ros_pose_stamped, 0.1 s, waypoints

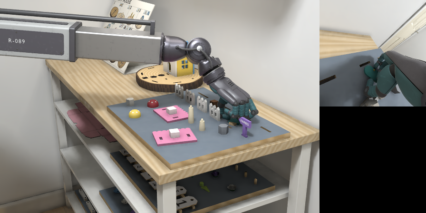R 719 -433 13, 2 -1 -100, 49 -87 1, 19, tips 16 21 105, 17 74 105, 6 37 87, -9 32 79, -19 33 71. Base. Camera 16 -1348 505, 42 83 -36, 89 -46 -3
pose: {position: {x: 0.7194, y: -0.4334, z: 0.0131}, orientation: {x: 0.967, y: 0.253, z: 0.008, w: 0.005}}
gripper: {position: 0.0191}
thumb: {thumb_x: 0.0165, thumb_y: 0.0212, thumb_z: 0.1049}
index: {index_x: 0.0170, index_y: 0.0740, index_z: 0.1054}
middle: {middle_x: 0.0063, middle_y: 0.0366, middle_z: 0.0867}
ring: {ring_x: -0.0091, ring_y: 0.0316, ring_z: 0.0786}
little: {little_x: -0.0185, little_y: 0.0326, little_z: 0.0705}
base: {forward: 0.0000, left: 0.0000, turn_left: 0.000}

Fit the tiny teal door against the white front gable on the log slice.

pose: {position: {x: 0.7195, y: -0.4333, z: 0.0124}, orientation: {x: 0.967, y: 0.253, z: 0.008, w: 0.005}}
gripper: {position: 0.0119}
thumb: {thumb_x: 0.0174, thumb_y: 0.0261, thumb_z: 0.1040}
index: {index_x: 0.0170, index_y: 0.0696, index_z: 0.1054}
middle: {middle_x: 0.0062, middle_y: 0.0359, middle_z: 0.0862}
ring: {ring_x: -0.0080, ring_y: 0.0313, ring_z: 0.0779}
little: {little_x: -0.0177, little_y: 0.0327, little_z: 0.0704}
base: {forward: 0.0002, left: 0.0007, turn_left: 0.000}
